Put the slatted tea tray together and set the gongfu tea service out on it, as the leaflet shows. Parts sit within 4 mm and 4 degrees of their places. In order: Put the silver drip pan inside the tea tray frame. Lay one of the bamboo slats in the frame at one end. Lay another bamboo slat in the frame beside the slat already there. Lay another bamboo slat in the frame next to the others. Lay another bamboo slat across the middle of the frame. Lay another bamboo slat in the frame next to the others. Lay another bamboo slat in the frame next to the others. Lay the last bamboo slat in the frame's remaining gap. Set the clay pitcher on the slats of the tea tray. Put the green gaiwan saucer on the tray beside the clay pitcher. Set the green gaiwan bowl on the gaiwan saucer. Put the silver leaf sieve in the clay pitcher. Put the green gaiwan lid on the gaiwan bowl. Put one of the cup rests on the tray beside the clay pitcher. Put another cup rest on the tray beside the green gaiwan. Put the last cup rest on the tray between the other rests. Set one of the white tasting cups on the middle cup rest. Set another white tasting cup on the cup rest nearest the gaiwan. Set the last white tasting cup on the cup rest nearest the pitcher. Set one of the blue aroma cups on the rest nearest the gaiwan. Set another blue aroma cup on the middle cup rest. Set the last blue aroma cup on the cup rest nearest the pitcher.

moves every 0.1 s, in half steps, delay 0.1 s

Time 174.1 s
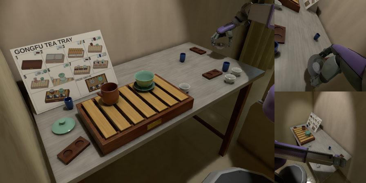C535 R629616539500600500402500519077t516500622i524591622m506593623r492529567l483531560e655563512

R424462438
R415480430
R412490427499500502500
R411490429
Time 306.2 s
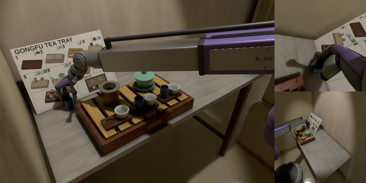C535 R420632421500600499402500519031t515523622i524570623m506569623r492531578l482532570e471577411

Rt501506498i499496499m500498499r500499497l501500499
Rt501511497i499495499m500495498r500499496l501499496
Rt501508498i499496500m500497499r500499496l502499496
Rt501508498i499495499m500496499r500499496l501499496
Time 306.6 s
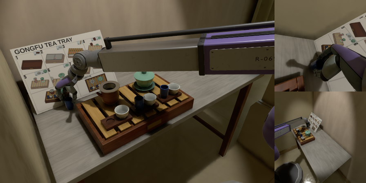C535 R420632421500600499402500519029t515524622i524568623m506568623r492531577l482532569e471577411

Rr500499496l501499496
R503488500r500499496l501499496
R503472500t500508498r500499496l501500496
R503448500r500499496l501500497
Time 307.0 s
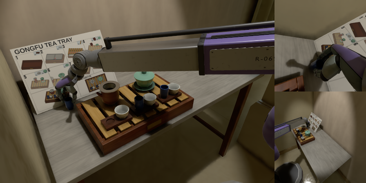C535 R420631421500600499402500519029t515524622i524568623m506568623r492530572l483530563e471576411

R504426498r500499496
R515412489500502500500r500499496l500500498
R530410478500504500500
R549424461500506500500
